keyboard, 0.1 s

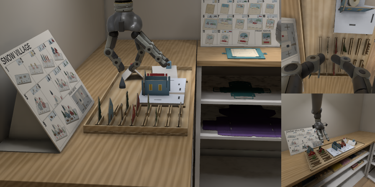R -54 366 1442, 2 100 0, 99 -2 -13, 12, tips 0 -19 176, 30 123 159, 0 17 178, -30 125 157. Base. Camera 531, -1 31 95, 100 2 0

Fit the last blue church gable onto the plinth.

> a8 f2 s20
